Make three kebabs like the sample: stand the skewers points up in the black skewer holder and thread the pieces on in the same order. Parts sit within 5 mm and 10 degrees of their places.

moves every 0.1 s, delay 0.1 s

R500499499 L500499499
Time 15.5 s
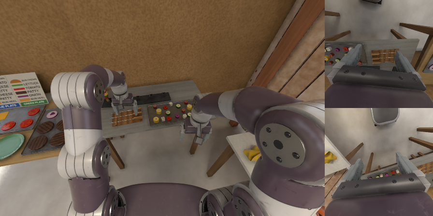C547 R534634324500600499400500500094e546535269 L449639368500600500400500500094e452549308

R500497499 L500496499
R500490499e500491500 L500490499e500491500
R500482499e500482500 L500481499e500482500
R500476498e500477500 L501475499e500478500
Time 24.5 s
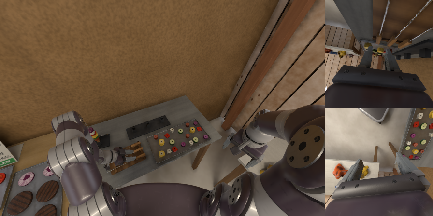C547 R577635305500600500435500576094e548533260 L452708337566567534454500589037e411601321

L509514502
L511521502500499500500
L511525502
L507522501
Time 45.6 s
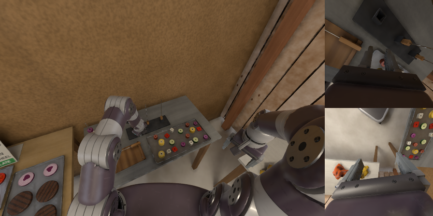C547 R577635305500600500435500576094e548533259 L461705379500595532554473580036e460588330

L486504483491482480500
L486503484492482480500
L486502484492481480500
Re501500500 L486502484493481480500e467509495
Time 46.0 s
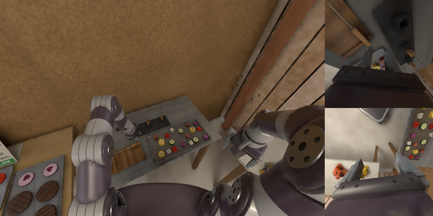C547 R577635305500600500435500576094e548533259 L455707372522595523521472594036e447588331

L487502484493482480500
L486501484493481479500
L486501486494482480500
L486502486494482480500
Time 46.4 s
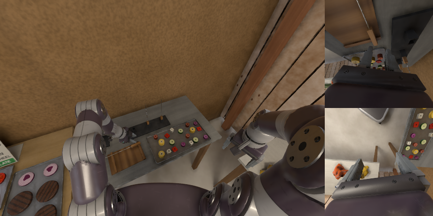C547 R577635305500600500435500576094e548533260 L449707365544587523486481597036e433592329

L487501487494483481500
L488500489495484482500
L491499491496487486500
L494499494498492491500
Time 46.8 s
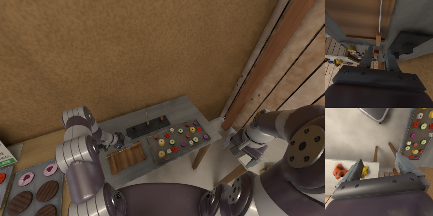C547 R577635305500600500435500576094e549533259 L443708360560574530460496591036e419599326

L497499497499496495500
L500500498
hold
hold
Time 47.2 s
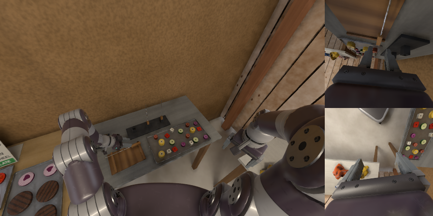C547 R577635305500600500435500576094e549533260 L442708359563571532454500589036e415601324

L500499499
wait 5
L502499499
hold
hold
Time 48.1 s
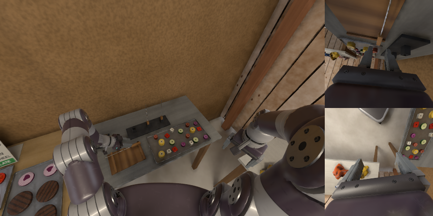C547 R577635305500600500435500576094e549533260 L442708359563571532455500589036e415601324

hold
L504506501
L508514503
L510522504
L509526503500499500500
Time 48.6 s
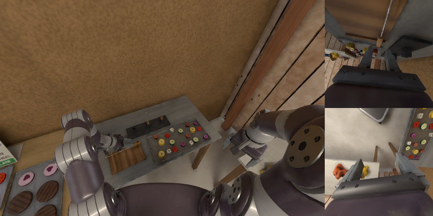C547 R577635305500600500435500576094e548533260 L444711360563571532455500589036e417604326

L506522501
L502514500
L500506499
L500502499501500500474
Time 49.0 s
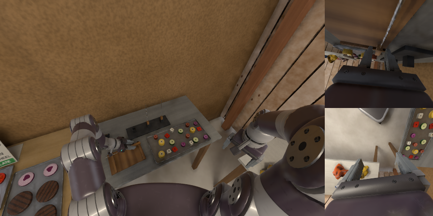C547 R577635305500600500435500576094e548533259 L447721361563571532454501589036e418613327

hold
hold
hold
L500498499
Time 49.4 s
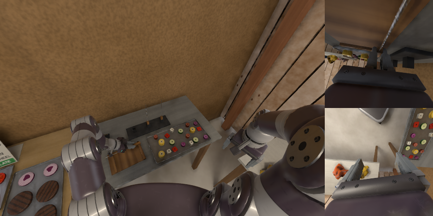C547 R577635305500600500435500576094e548533260 L447721362563571533454500589015e418614327

L500494499
L500487499500500501490
L500477500500501502500
L501471500501503503500
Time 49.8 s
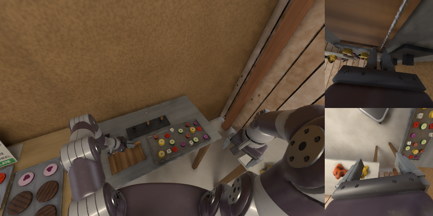C547 R577635305500600500435500576094e549533259 L446718361562571533454500589015e418612327

L502471501501507507500
L502474502501511512500
L502480503502515517500
L502487504503517520500
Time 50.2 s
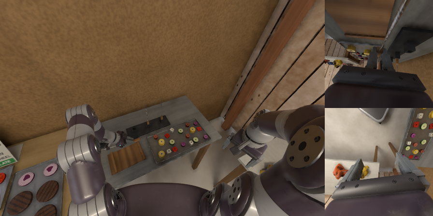C547 R577635305500600500435500576094e549533260 L447706363555579527465492593015e422597327

L501489505504519522500
L501489506505519523500
L501489506505518522500
L501489506506518522500
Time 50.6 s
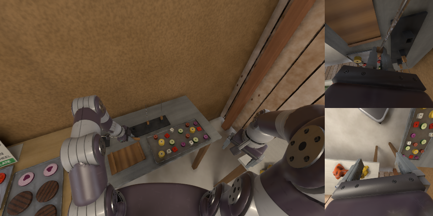C547 R577635305500600500435500576094e548533259 L447702365533592520497480598015e433586328

L500489507507518522500
L500490507507518522500
L501492507507518521500
L501493508508518521500
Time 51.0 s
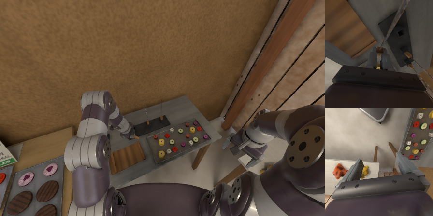C547 R577635305500600500435500576094e548533259 L447698368508597523530475592015e445579327

L501495508508519521500
L501496508508519521500
L501496508508518521500
L501496509508518521500
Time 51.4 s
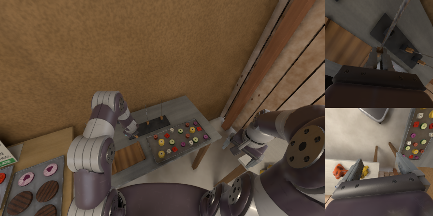C547 R577635305500600500435500576094e548533259 L448696372486593535561480576015e454578326

L502495510509518520500e518507502
L503495509510518519500e516510502
L503495508510517517500e513511501
L503496507510515514500e509511501
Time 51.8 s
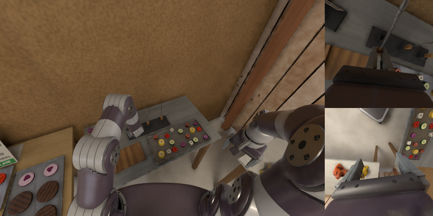C547 R577636305500600500435500576094e548533260 L449695377472580552583493555015e462582326

L502496505508511510500
L501498503505507506500
L500498501
hold
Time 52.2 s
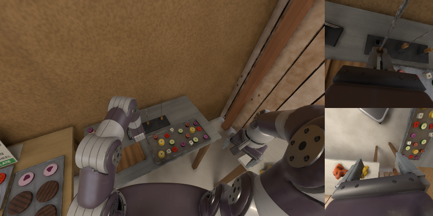C547 R577635305500600500435500576094e548533260 L450693379470571564591500542015e465585327

hold
hold
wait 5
L498500499
hold
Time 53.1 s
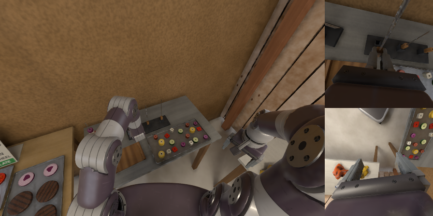C547 R577635305500600500435500576094e548533260 L450693379470571564591500542015e465585327

hold
hold
L496500506
L491501516
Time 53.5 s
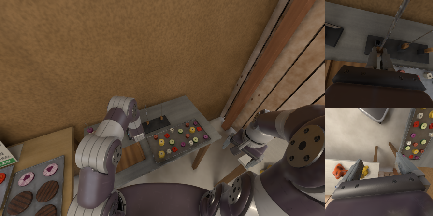C547 R577635305500600500435500576094e548533260 L449694379470571564591500542015e465585327

L486503526
L484505530501500500500
L488507523
L493509512
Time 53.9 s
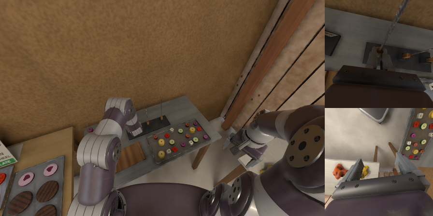C547 R577635305500600500435500576094e548533260 L443696391470571564591500543015e460589330

L497509504
L499510500
L500513498
L500517498
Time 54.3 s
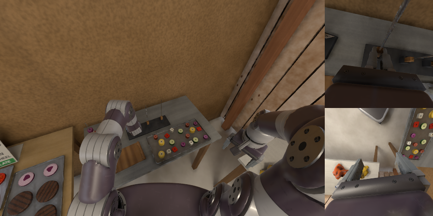C547 R577635305500600500435500576094e548533260 L442700393470571564591500542015e458594332

L500519499
L499520499
L499514498
L499507498
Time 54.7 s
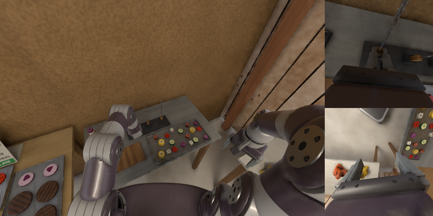C547 R577635305500600500435500576094e548533259 L442709393470571564591500542015e459602333

hold
hold
hold
L499499499500500500521
hold
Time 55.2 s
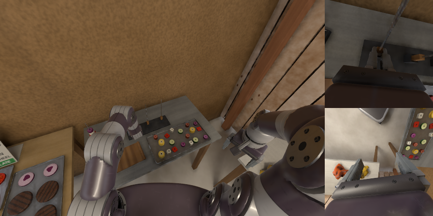C547 R577635305500600500435500576094e548533259 L442710393470570564591500542020e458604333

L499499499
hold
R500500499500500500460 L500499498
R499502500500502501460 L502496495
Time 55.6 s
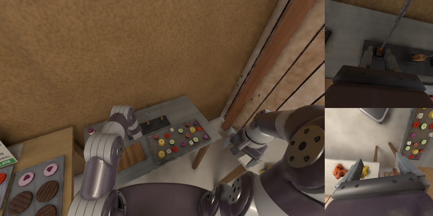C547 R577635305500600500435500576094e548533260 L442710393470571564591500542036e459604333

R498505503499504501460 L504492490
R496510507498508502480 L506485482
R494516510498511504500 L508480475499499500500
R493521513497514506500 L506474469497496499500
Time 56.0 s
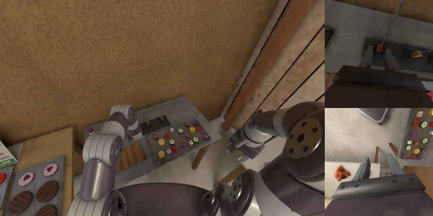C547 R576638307498600498441500580044e551533263 L444707388470570564591500542036e460600332

R493523515497516506500 L501471464495492498524
R491524516498517507500 L494469462492489496500
R491524517498517507500 L488468461491487495500
R491523517499517507500 L485468461491486494500
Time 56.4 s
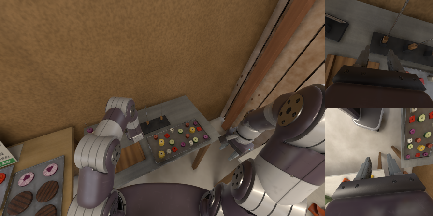C547 R572649314487599494463500593045e560538281 L444693372467577554585500553060e461579324

R490523517499517507500 L485468462491485494500
R491523517500517507500 L486468462491484493500
R491524518500517507500 L486468461491484492500
R491524518501517508500 L487467461491485492500
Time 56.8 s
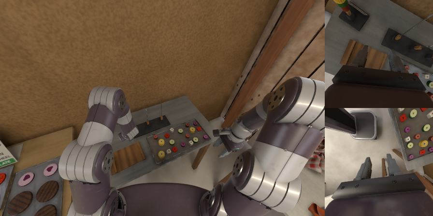C547 R569658321477597496484501599045e565543291 L439682358465585539574499568060e458566317

R491523519501517508500 L487467461492485492500
R492523519502517508500 L486468461492484491500
R492523519502517507500 L486468462493484491500
R492523519502517507500 L487468462494485491500
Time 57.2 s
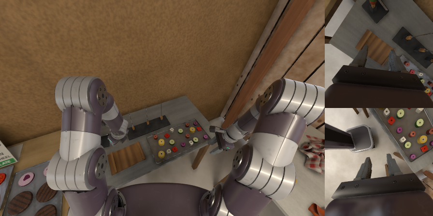C547 R565669329466594502509501600045e571551301 L433668342469593522557499582060e452550305

R492523519503517507500 L488468462494485491500
R493523520504517507500e507526511 L488468462494485490500
R493522520504517507500e506526511 L489468462495485489500e496484451
R493522520505517507500 L489467463496485489500e501489449
